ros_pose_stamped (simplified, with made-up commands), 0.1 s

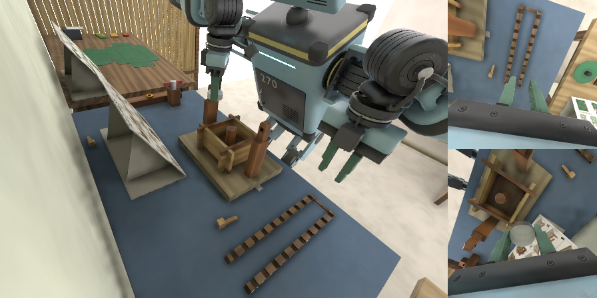R 442 31 300, 0 0 -100, 70 71 0, 45. L 416 403 297, -1 1 -100, -2 100 1, 26. Base. Camera 781 481 567, -51 -57 -65, -80 59 11
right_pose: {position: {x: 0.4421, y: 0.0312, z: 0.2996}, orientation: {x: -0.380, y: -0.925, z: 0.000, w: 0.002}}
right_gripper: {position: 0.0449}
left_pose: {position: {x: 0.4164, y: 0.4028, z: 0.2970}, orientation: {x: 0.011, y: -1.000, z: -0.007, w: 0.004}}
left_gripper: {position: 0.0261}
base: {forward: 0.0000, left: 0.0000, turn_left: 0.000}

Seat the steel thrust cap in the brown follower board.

right_pose: {position: {x: 0.4429, y: 0.0310, z: 0.2996}, orientation: {x: -0.381, y: -0.925, z: 0.000, w: 0.002}}
right_gripper: {position: 0.0349}
left_pose: {position: {x: 0.4170, y: 0.4028, z: 0.2968}, orientation: {x: 0.011, y: -1.000, z: -0.007, w: 0.004}}
base: {forward: -0.0490, left: -0.0001, turn_left: 0.000}
